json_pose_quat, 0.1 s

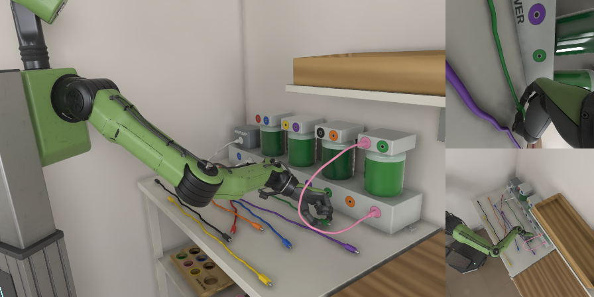R 372 -682 9, -40 -61 -69, 85 -53 -2, 2, tips 18 34 106, 20 58 108, 7 46 62, -10 43 55. Base. Camera -513 -856 508, 84 47 -28, 47 -88 -6
{"arm": {"position": [0.372, -0.682, 0.009], "rotation": [0.183, 0.803, 0.447, -0.349], "gripper": 0.002, "thumb": [0.018, 0.034, 0.106], "index": [0.020, 0.058, 0.108], "middle": [0.007, 0.046, 0.062], "ring": [-0.010, 0.043, 0.055]}, "base": [0.000, 0.000, 0.000]}

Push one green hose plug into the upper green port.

{"arm": {"position": [0.372, -0.680, 0.011], "gripper": 0.000, "thumb": [0.019, 0.045, 0.101], "index": [0.021, 0.047, 0.101], "middle": [0.007, 0.045, 0.062]}}
